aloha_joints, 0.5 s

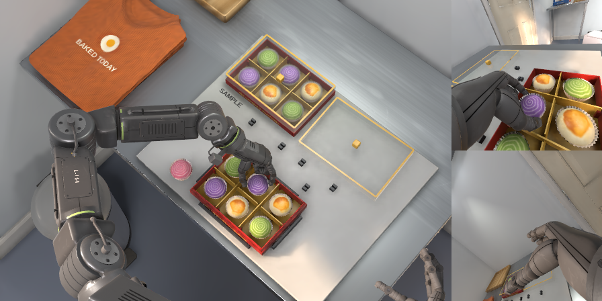R joints 28 29 -5 119 77 -53 67, 518 -109 1135, 2 100 -3, 100 -2 5, 81, tips 13 -10 103, 18 89 104, 3 90 105, -11 90 102, -24 88 86. L joints 47 72 -63 101 111 -46 -14, 467 261 853, -25 -39 -89, -85 53 0, 30, tips 12 -9 105, 13 -68 106, 5 -37 56, -9 -35 50, -18 -34 45. Torso joints 682. Camera 155 -202 2333, 18 35 -92, 82 -57 -5
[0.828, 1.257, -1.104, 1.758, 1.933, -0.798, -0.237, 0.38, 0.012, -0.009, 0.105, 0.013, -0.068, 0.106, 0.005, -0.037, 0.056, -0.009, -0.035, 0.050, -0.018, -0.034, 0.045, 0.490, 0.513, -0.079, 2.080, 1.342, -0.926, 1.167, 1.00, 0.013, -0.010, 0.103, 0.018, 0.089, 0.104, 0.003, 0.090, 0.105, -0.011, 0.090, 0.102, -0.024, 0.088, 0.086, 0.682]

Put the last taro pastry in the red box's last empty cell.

[0.811, 1.246, -1.107, 1.744, 1.930, -0.784, -0.253, 0.45, 0.012, -0.005, 0.105, 0.013, -0.072, 0.106, 0.005, -0.037, 0.056, -0.008, -0.034, 0.050, -0.018, -0.033, 0.046, 0.490, 0.513, -0.080, 2.080, 1.342, -0.926, 1.166, 1.00, 0.013, -0.010, 0.103, 0.018, 0.089, 0.104, 0.003, 0.090, 0.105, -0.011, 0.090, 0.102, -0.024, 0.088, 0.086, 0.682]
